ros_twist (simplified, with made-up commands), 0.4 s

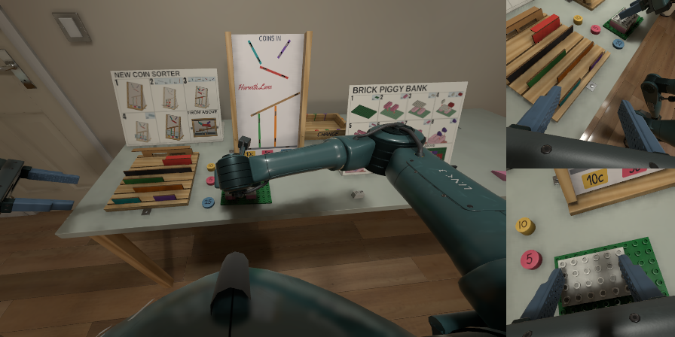R 467 1 58, 63 -3 -77, -4 -100 0, 70. L 386 380 147, 33 -69 -65, -91 -42 -1, 73. Base. Head -5 43. Camera 112 -7 440, 73 -6 -68, -9 -100 0

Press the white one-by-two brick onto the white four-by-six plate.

right_twist: {linear: {x: 0.004, y: -0.036, z: 0.066}, angular: {x: 0.00, y: -0.02, z: 0.01}}
right_gripper: {position: 0.052}
left_twist: {linear: {x: 0.000, y: 0.000, z: 0.000}, angular: {x: 0.00, y: 0.00, z: 0.00}}
left_gripper: {position: 0.073}
cmd_vel: {linear: {x: 0.000, y: 0.000}, angular: {z: 0.000}}
head: {pan: 0.00, tilt: 0.00}
